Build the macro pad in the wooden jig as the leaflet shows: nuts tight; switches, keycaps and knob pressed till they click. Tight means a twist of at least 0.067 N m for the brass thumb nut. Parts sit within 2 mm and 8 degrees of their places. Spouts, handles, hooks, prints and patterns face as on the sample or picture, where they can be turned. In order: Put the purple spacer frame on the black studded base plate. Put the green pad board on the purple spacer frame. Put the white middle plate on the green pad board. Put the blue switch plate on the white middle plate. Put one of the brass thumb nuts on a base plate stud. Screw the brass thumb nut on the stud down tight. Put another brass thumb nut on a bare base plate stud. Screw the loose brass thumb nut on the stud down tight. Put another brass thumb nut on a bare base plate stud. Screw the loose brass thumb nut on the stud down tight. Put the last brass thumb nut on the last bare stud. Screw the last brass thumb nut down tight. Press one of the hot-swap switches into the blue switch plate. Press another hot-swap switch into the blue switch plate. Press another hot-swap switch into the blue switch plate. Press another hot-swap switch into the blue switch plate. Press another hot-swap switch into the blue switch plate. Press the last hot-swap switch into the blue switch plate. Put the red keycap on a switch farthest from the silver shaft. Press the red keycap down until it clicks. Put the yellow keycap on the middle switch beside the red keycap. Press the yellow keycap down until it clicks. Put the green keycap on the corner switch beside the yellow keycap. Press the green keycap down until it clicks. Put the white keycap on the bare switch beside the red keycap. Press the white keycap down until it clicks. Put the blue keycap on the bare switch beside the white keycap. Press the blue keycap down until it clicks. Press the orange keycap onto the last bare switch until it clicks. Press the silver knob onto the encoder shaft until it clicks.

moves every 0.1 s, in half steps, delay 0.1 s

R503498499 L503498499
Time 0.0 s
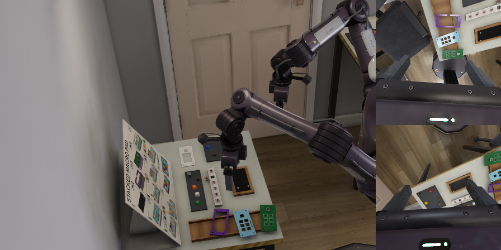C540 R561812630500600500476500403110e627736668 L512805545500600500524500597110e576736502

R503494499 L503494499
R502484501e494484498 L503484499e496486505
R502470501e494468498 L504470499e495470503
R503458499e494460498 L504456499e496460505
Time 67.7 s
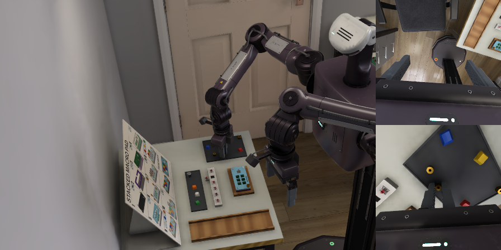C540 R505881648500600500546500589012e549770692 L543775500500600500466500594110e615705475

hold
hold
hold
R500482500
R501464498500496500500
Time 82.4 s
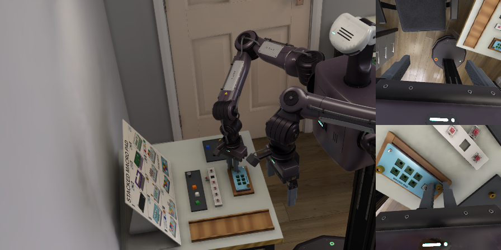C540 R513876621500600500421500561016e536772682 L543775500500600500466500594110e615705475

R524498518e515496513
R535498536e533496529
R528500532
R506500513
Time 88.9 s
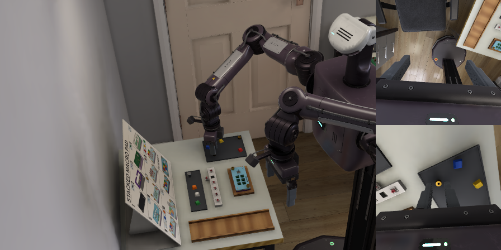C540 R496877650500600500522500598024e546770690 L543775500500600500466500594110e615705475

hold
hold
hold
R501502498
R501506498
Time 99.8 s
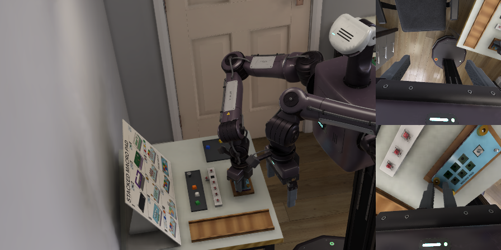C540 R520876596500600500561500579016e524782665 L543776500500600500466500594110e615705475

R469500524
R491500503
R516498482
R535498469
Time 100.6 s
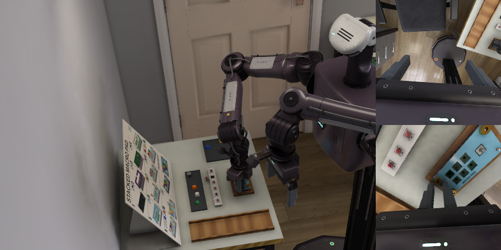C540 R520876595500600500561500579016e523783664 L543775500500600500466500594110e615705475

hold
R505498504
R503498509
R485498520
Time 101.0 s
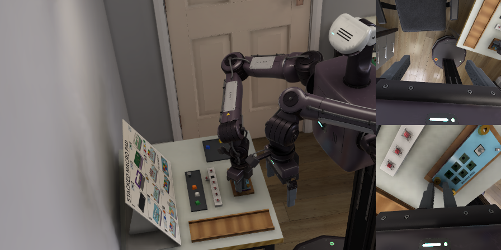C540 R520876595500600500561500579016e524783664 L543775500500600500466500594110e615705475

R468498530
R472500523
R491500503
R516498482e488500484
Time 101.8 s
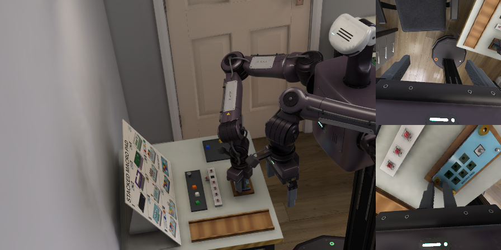C540 R520876595500600500561500579016e523782664 L543775500500600500466500594110e615705475

R467500531
R472500523
R491498503
R516498482
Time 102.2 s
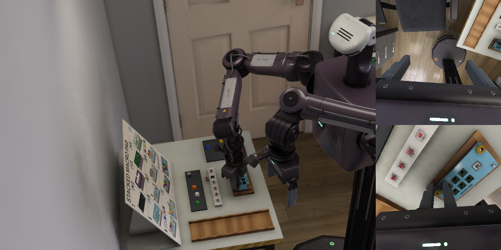C540 R515876599500600500561500579016e525781667 L543775500500600500466500594110e615705475

R537498470
R533498481
R515498500
R485500520
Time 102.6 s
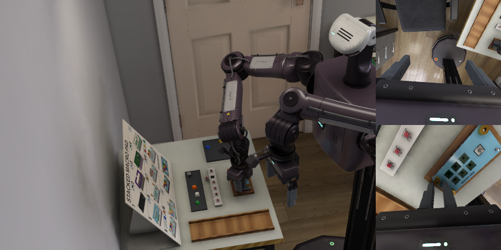C540 R520876595500600500561500579016e524782664 L543776500500600500466500594110e615705475

R465500531
R470500522
R491500503
R516498482
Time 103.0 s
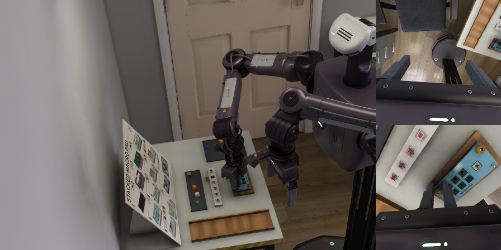C540 R515876599500600500561500579016e525781667 L543775500500600500466500594110e615705475

R537498470
R531498481
R512498502
R487498521
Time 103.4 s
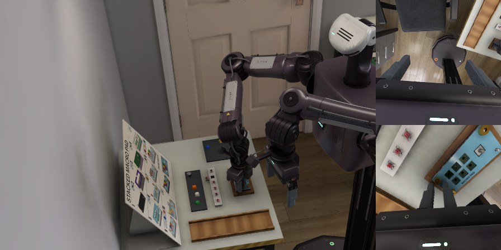C540 R520876595500600500561500579016e524782664 L543775500500600500466500594110e615705475

R467500531
R472500523
R491500503
R516498482
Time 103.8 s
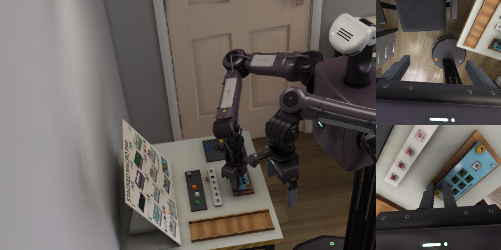C540 R515876599500600500561500579016e525781667 L543775500500600500466500594110e615705475

R535498469e484504476
R531498481
R512498502
R487500521
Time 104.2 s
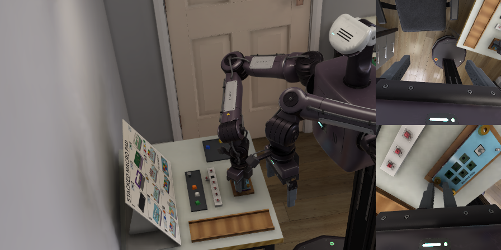C540 R520876595500600500561500579016e523782664 L543776500500600500466500594110e615705475

R467500531
R470500522
R488500505
R507498490
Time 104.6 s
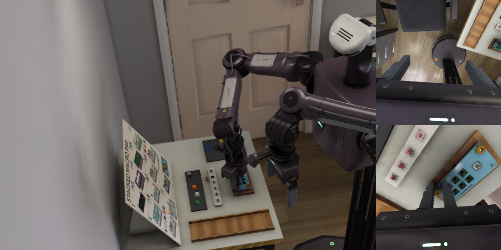C540 R515876599500600500561500579016e525781667 L543775500500600500466500594110e615705475

R520498483499500502490
R516498488
hold
hold
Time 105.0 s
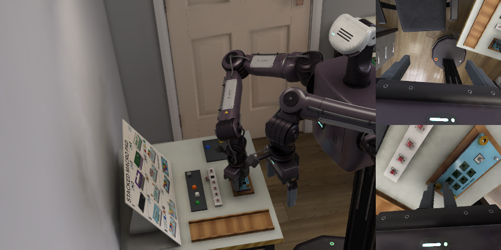C540 R517876597500600500561500579013e524781666 L543775500500600500466500594110e615705475

hold
hold
R502500501500508500500
R502500501500542500500
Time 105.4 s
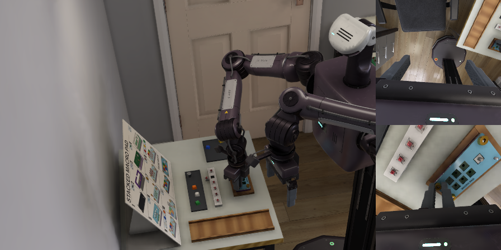C540 R517876597500600500562500579012e524781666 L543775500500600500466500594110e615705475

R502500501500578500500
R502500501500594500500
R502500501500598500500e502506501
R502500501498598499500
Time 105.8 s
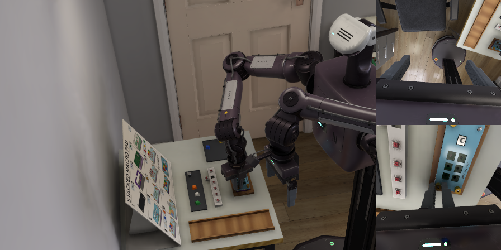C540 R517876597500600500595500531012e525783666 L543775500500600500466500594110e615705475

R504500501500594500500
R504500501500576500500
R502500501500554500500
R502500501500528500500
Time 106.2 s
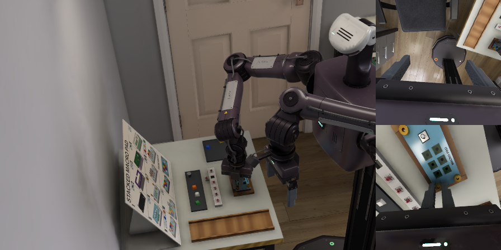C540 R517876597500600500595500469012e526785666 L543775500500600500466500594110e615705475

hold
hold
R502500501500518500500
R502500501500536500500
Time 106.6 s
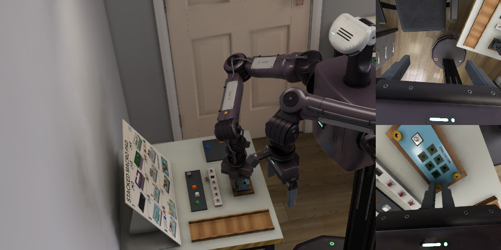C540 R517876597500600500591500460012e526785666 L543775500500600500466500594110e615705475

R502500501500526500500
hold
hold
R504500501500528500500e489482494
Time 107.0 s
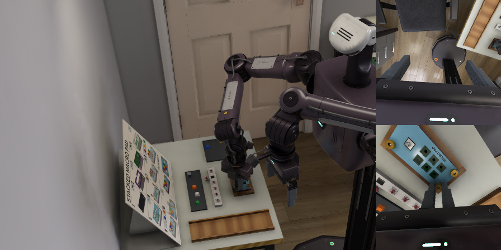C540 R517876597500600500584500446012e526786667 L543775500500600500466500594110e615705475

R504498501500554500500
R504498501500562500500
R504500501500562500500
R504500499500556500500
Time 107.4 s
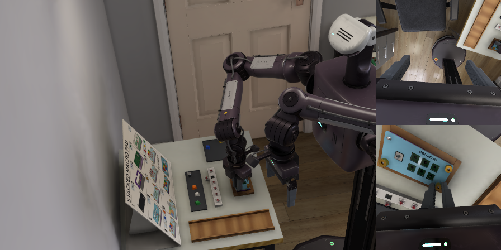C540 R517876597499600500563500422012e525784666 L543776500500600500466500594110e615705475

R503498499500548500500
R503500499498528499500
hold
R502498501500500500500
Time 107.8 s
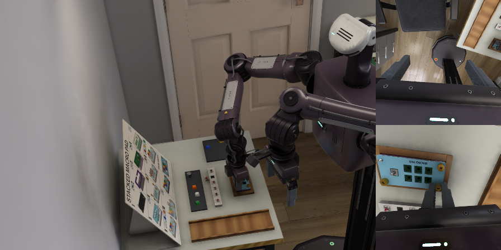C540 R517876597500600500533500405011e526785667 L543775500500600500466500594110e615705475

hold
R500500500500502500500
R500498500500518500500e495496494
R502498501500534500500
R503500499500524500500
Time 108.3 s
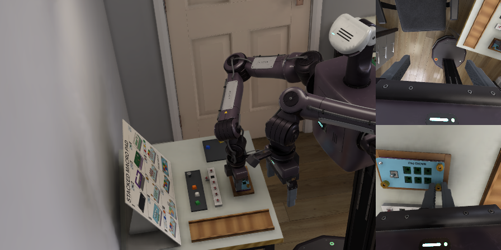C540 R517876597500600500524500403011e526785667 L543775500500600500466500594110e615705475

R503500499500510500500
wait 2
R503498499500500500510
R503498499500500500506
hold
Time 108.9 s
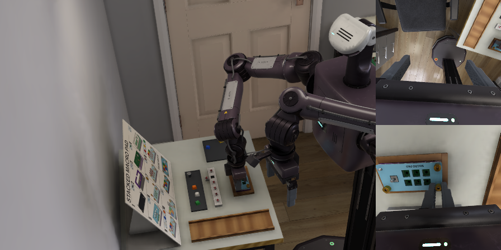C540 R517876597500600500516500401011e526785666 L543775500500600500466500594110e615705475

hold
hold
R502500501
hold
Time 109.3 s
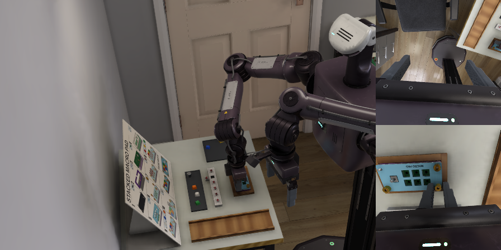C540 R517876597500600500516500401017e526785666 L543775500500600500466500594110e615705475

hold
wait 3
R501482503
R501464509500496500507e498474508
R506454535500484500500e506450527
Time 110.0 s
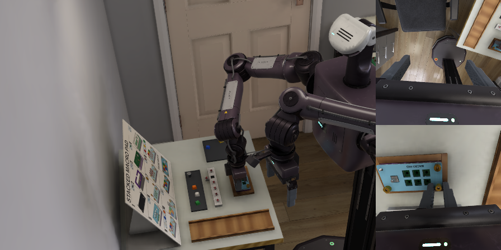C540 R517875597500600500516500401017e526785667 L543775500500600500466500594110e615705475

R509454566500470500500e529448555
R510472593500458500500e557462577
R513490611500450500500e578468584
R513498617500446500500e590468579
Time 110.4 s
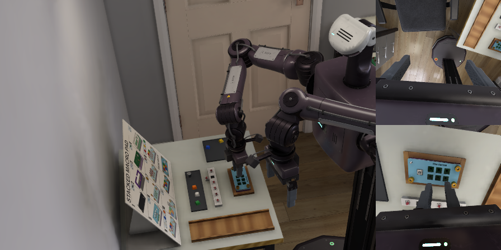C540 R518866610500600500537500407024e533775679 L543776500500600500466500594110e615705475

R511500619500444500500
R511500619500444500500
R513500617502444501500
R513498617502444501500
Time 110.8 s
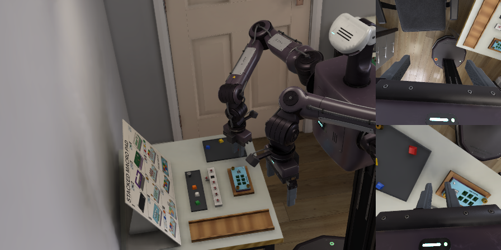C540 R520867637500600499571499430024e555767695 L543775500500600500466500594110e615705475

R513500617500444500500
R510508612500446500500
R512520602502452501500
R508534568502466501500
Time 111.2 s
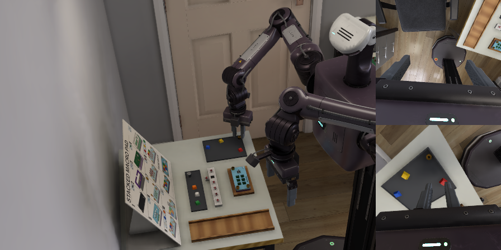C540 R522867663500600500594500465024e574759700 L543775500500600500466500594110e615705475

R504546533500482500500
R503538511
R504522501
R503508499
